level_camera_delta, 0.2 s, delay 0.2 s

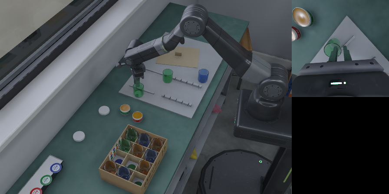R -63 1175 1226, 0 100 0, -33 0 94, 18. Base. Camera 2066, -1 72 69, 100 1 0

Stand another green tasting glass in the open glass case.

R500499500500500500482 B500500500
